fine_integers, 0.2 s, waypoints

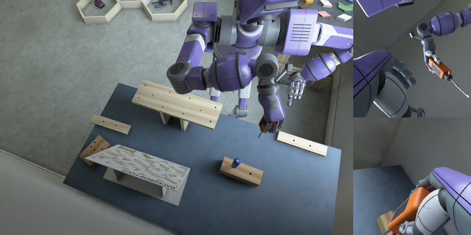R 478 84 409, 2 5 -100, 94 35 4, 35, tips 16 20 124, 22 69 125, 3 70 125, -13 56 119. L 282 231 234, 97 -25 -2, 2 15 -99, 45, tips 15 -17 124, 21 -76 125, 4 -77 125, -13 -76 122. Base. Camera 839 -152 1194, -40 -12 -91, -12 99 -8
47811,8393,40889,-17856,-25709,-896,3519,1609,1953,12430,2169,6932,12486,262,7010,12497,-1300,5609,11861,28209,23146,23400,-9592,14608,-12713,4456,1472,-1698,12381,2083,-7644,12548,397,-7663,12525,-1277,-7648,12151,0,0,0

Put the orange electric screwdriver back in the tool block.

51297,8446,37489,-20061,-24093,-908,2030,2184,7292,9786,2000,3721,11096,419,5139,11771,-1218,5466,11768,28203,23139,23407,-9655,14583,-12682,4471,1481,-1706,12383,2086,-7639,12551,400,-7667,12521,-1297,-7662,12194,-4,-29,0
